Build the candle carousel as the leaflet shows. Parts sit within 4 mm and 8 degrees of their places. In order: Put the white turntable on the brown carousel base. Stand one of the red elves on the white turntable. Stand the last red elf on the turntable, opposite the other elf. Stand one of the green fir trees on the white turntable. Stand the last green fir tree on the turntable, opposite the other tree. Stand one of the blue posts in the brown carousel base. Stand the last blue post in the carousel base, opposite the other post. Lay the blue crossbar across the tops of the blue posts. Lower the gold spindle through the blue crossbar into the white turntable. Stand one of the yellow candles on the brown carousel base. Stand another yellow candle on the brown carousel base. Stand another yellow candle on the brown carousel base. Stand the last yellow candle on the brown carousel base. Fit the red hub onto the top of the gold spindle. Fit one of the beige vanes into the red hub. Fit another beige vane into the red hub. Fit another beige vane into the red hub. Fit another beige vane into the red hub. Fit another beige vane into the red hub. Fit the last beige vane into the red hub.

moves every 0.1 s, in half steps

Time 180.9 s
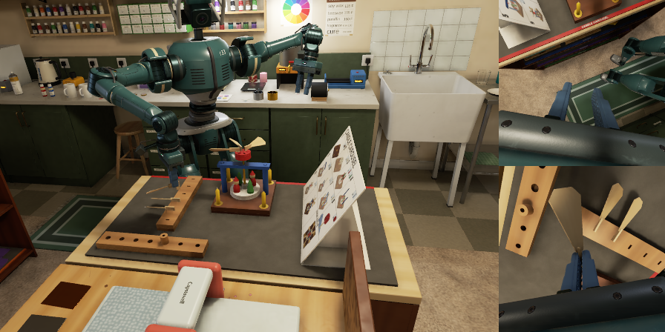C528 R434644496499600500445499584003e375568537 L548603598478595477429500570032e569559685

R531480514501462502500
R532480516500462500500
R531482517500460500500
R529484515498460501500
R529484515498462501500
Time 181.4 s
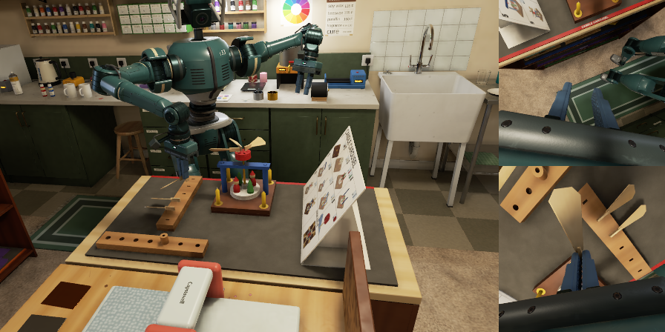C528 R442639500498600499419499559003e379566536 L548603598478595477429500570032e569559685

R532486516500462500500
R532486516500462500500
R529488515501462502500
R532488516500462500500
R532488516500462500500
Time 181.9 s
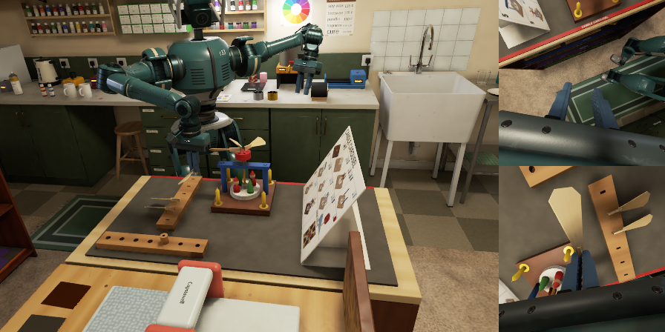C528 R450636504498600498404499528003e384565535 L548603598478595477429500570032e569559685

R524492512498470501500
R512496506498484501500
hold
hold
hold
R512496506500484500500
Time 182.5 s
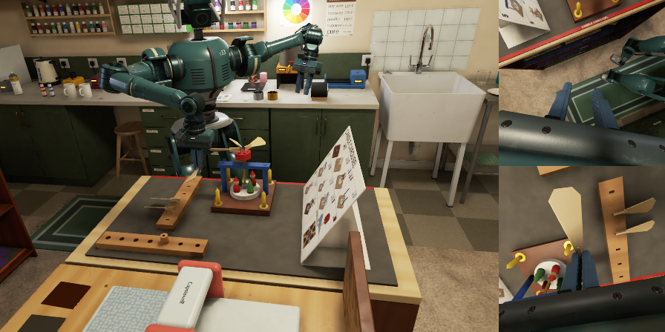C528 R452635505498600497402498517003e386565535 L548603598478595477429500570032e569559685

R524490512500468500500
R532488516500462500500
R532488516500462500500
R531490517500462500500e524490499
R531490517498462501500
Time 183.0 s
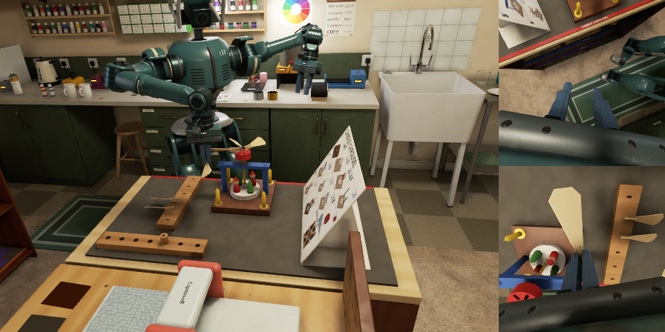C528 R460632509499600497401498485003e391563535 L548603598478595477429500570032e569559685

R532488516498462501500
R533488517500460500500
R533488517500460500500
R533488517500460500500
R535488516500462500500
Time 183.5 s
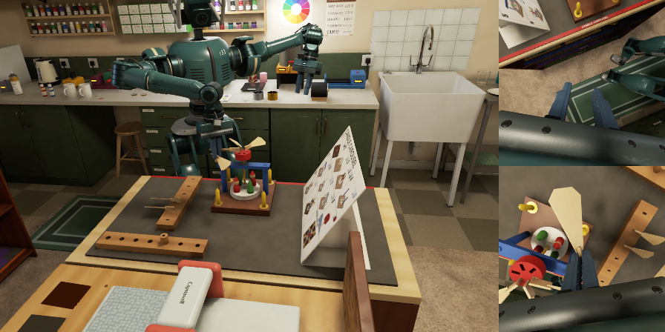C528 R468629513499600495413497452003e397562535 L548603598478595477429500570032e569559685

R535488516499462498500
R536486518499462498500
R536486518497460500500
R537486519498462501500
R537486519500462500500
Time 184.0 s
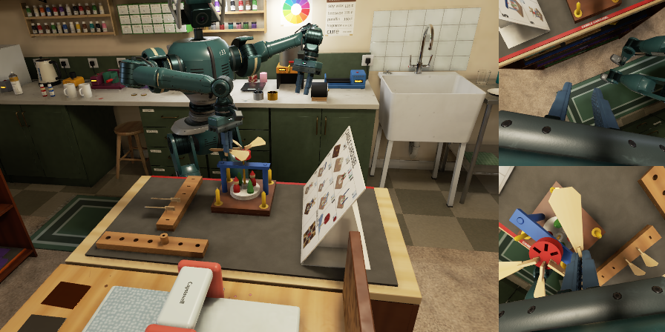C528 R478626518501600494435496424003e404562535 L548603598478595477429500570032e569559685

R540486520500462500500
R543486520499460498500
R545486523499462498500
R547486525500462500500
R548496526500462500500
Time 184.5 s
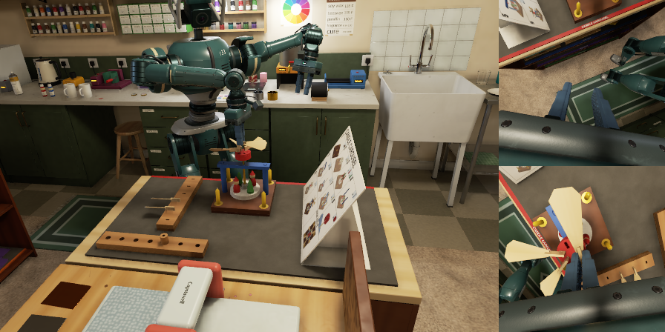C528 R489622524504600495465496406003e413561537 L548603598478595477429500570032e569559685

R545508523499466498500
R529518515499476498500
R512520506500488500500
R501514502
R499506498
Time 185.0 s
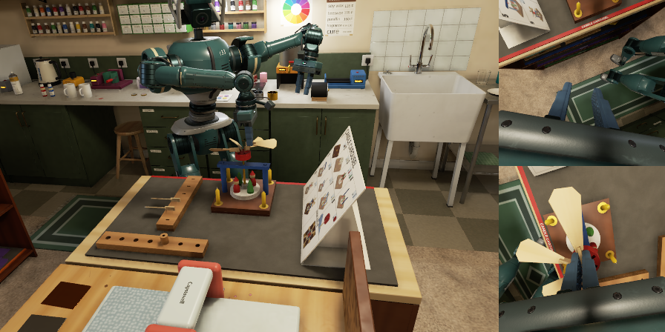C528 R496625527505600495483496402003e418564538 L548603598478595477429500570032e569559685

hold
hold
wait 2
R500504503
R498508504
R498512501
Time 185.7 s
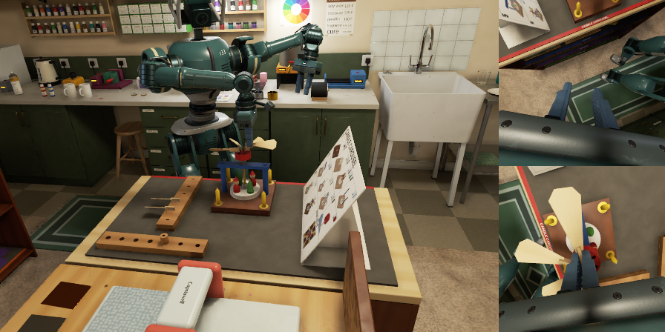C528 R495626527505600495483496402003e418564538 L548603598478595477429500570032e569559685

R499512498
R500514500
R500514500
R502512499503500500500
R502510499506498501500
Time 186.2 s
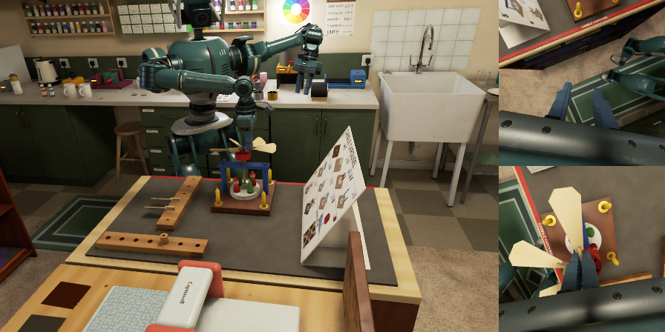C528 R495630527505600496483497402003e418566537 L548603598478595477429500570032e569559685

R502510499508498501500
R502508499507500502500
R502504499504500502500
hold
hold
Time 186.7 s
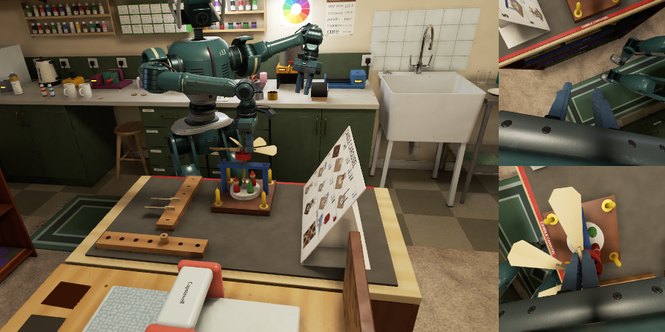C528 R496631527503600500484501401003e420567537 L548603598478595477429500570032e569559685

hold
hold
hold
R497502500
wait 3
R500502500501500502510
R500502500501500502509
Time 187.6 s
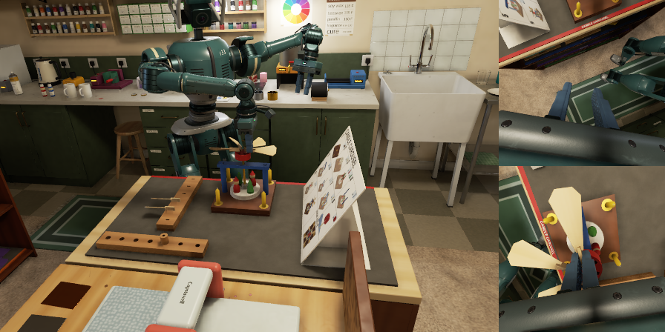C528 R495631527503600501484501401004e420568537 L548603598478595477429500570032e569559685

hold
hold
R502492499
R502480499
R488464497e484476499
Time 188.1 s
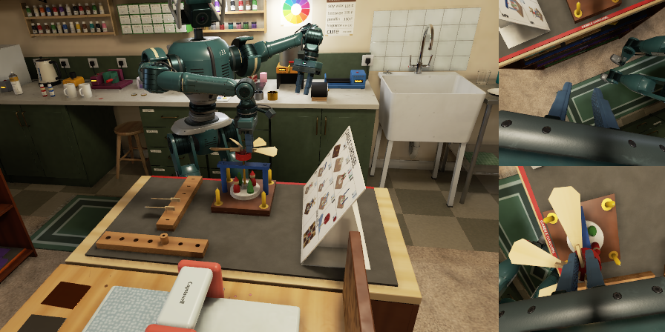C528 R495630527503600501484501401012e420567538 L548603598478595477429500570032e569559685

R462448494e458464494
R431452490
R406474486
R394498483
R389508484
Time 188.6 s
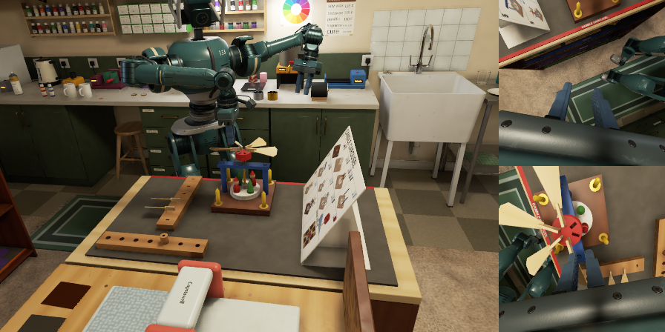C528 R477622524503600501484501401012e401561535 L548603598478595477429500570032e569559685

R392514484
R392520484500500503500
R394530483
R397540484e411516518
R403550486
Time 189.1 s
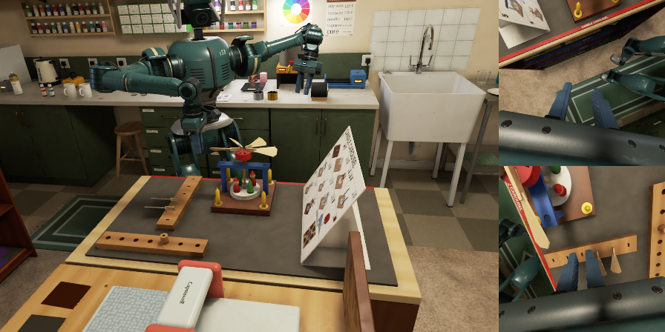C528 R449628520502600500484501401012e375565537 L548603598478595477429500570032e569559685

R410560488
R421574490500500503500
R431586490
R447592490
R460598493
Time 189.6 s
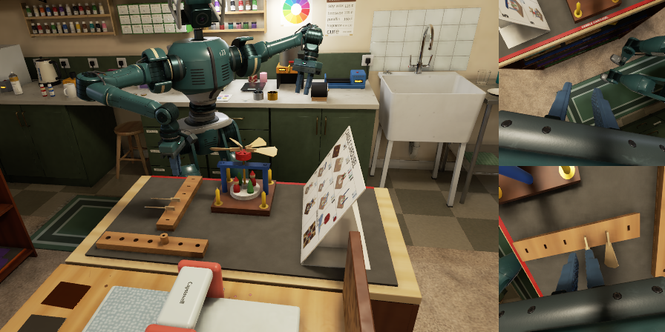C528 R430648517501600500483500401012e361573542 L548603598478595477429500570032e569559685

R475590497e502524499
R486578498
R494560499498498501500
R499538498
R500520500
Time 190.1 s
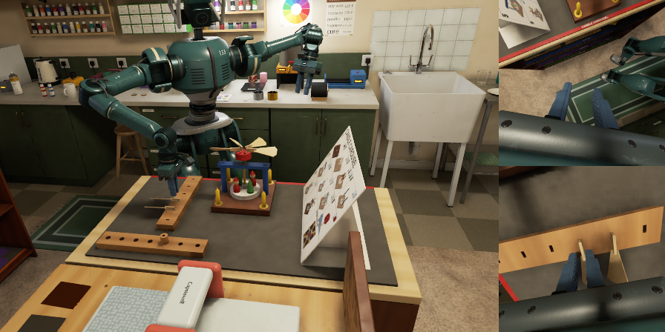C528 R426666516501600500484500401012e363579541 L548603598478595477429500570032e569559685

R500508500
hold
hold
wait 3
R500498500
hold
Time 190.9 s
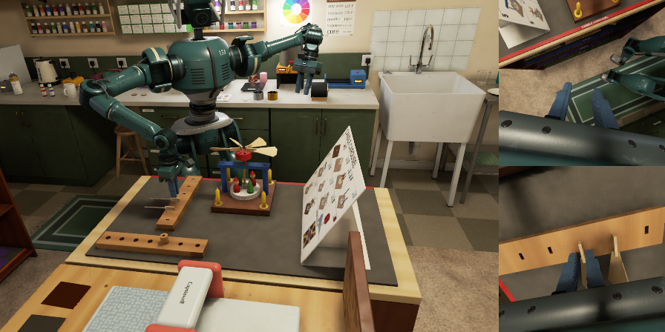C528 R426667516501600500484500401012e363579541 L548603598478595477429500570032e569559685

hold
hold
R500514500500502500505
R500528500
R500530500
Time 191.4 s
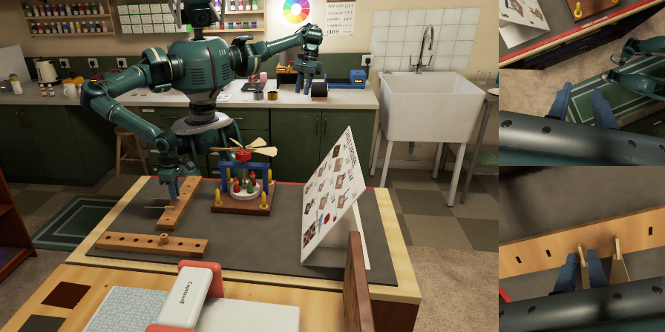C528 R426671516501600500483500401017e364580541 L548603598478595477429500570032e569559685

R500524500
R500514500
hold
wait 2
R500500500500500500482
hold
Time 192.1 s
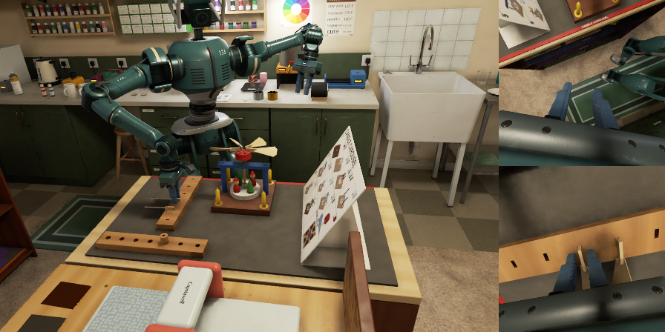C528 R426673516501600500483500401017e364582540 L548603598478595477429500570032e569559685

hold
hold
hold
hold
R500488500
R500468500
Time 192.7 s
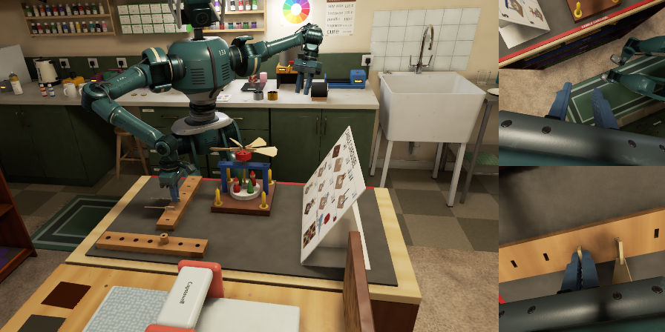C528 R426673516501600500483500401003e364582540 L548603598478595477429500570032e569559685

R504446499500496500500
R510430500500488500500
R522422503501478502500
R539418505500470503500e521464491
R553422507500466503500
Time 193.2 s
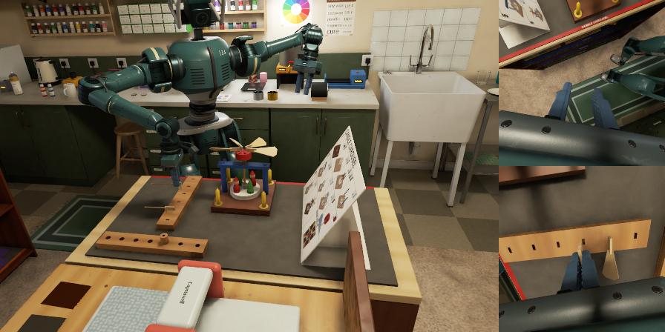C528 R431655517500600500498500400003e364575541 L548603598478595477429500570032e569559685

R562432508500464503500
R564444509500464503500
R568450506500464503500
R568458506500464503500
R570460506498464501500
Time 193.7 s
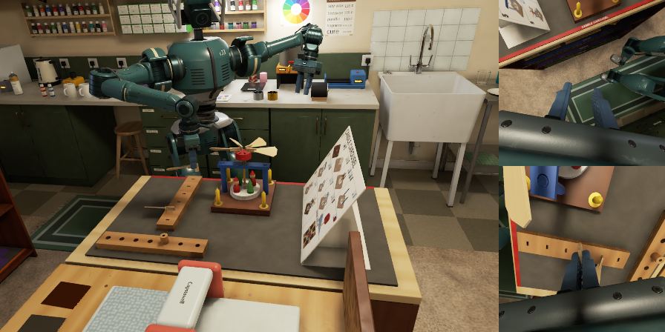C528 R447640519498600498530499405003e377569536 L548603598478595477429500570032e569559685

R572462508498466501500
R572462508498466501500
R572462508497464502500
R574460508497464502500
R579458508498464501500
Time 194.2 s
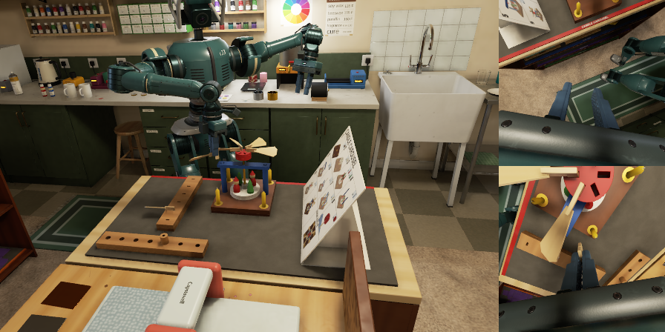C528 R466629521496600495559498419003e395565534 L548603598478595477429500570032e569559685

R582456508497468500500e576476507
R577466509497472500500
R564486509497478500500
R542506506500486500500
R518518501500494500500
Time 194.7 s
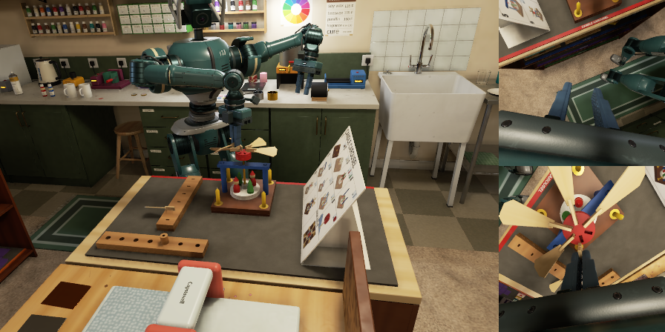C528 R484623523497600493576498435003e411562536 L549603598478595477429500570032e569559685

R504516499
R500510500
hold
R500500500
hold
R500500500500498500500
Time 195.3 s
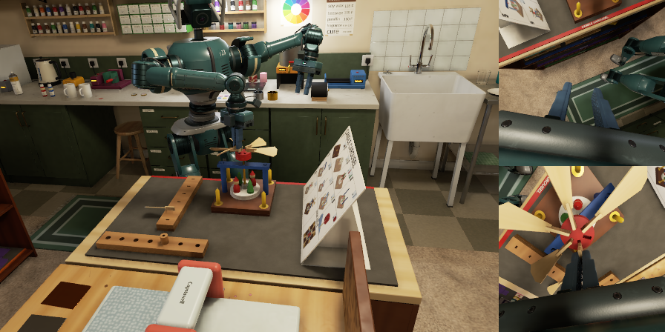C528 R485626523497600493576498435003e412563536 L548603598478595477429500570032e569559685

R501504502
R500508503500500500500
R500510503
R500512500
R499514498
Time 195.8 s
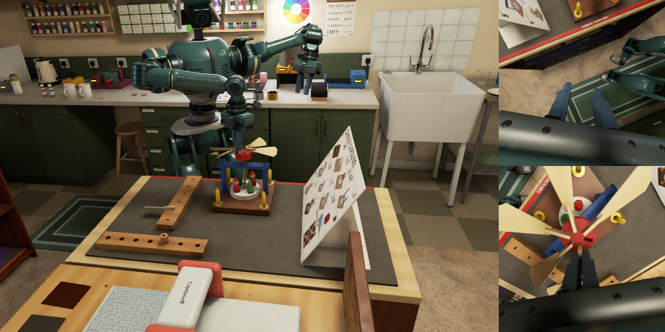C528 R485628523497600493577498436003e412564536 L548603598478595477429500570032e569559685

R499516498502500499500
R499514498504500499500
R500510497506498498500
R500508497508498497500
R500506497506500498500
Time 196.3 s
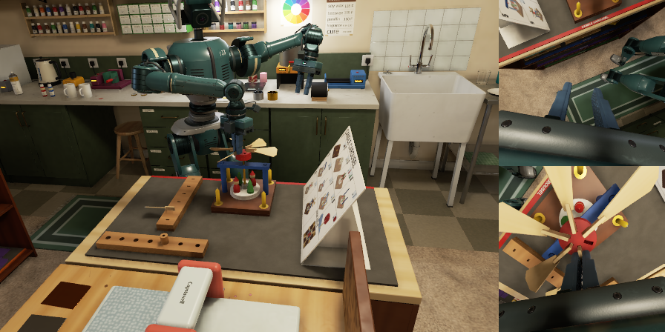C528 R485631523499600498577499436003e411566536 L548603598478595477429500570032e569559685

R499504498504500499500
hold
hold
hold
R500500500500500500510
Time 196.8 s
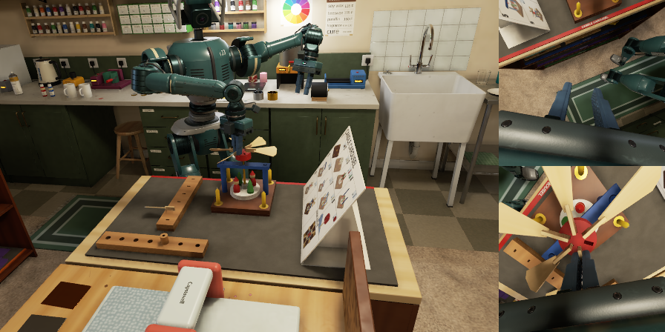C528 R485631523499600499577500436004e411567535 L548603598478595477429500570032e569559685

R500500500500500500509
hold
hold
R500494500
R500482500
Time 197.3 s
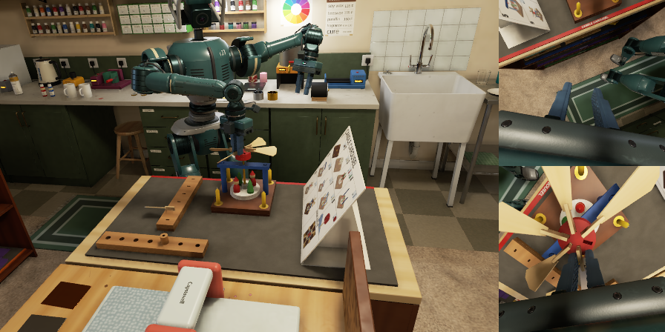C528 R485630523499600499577500436012e411567535 L548603598478595477429500570032e569559685

R484472495500506500500
R452472484500516500500
R422486474500526500500
R403510469500534500500
R400526468500538500500
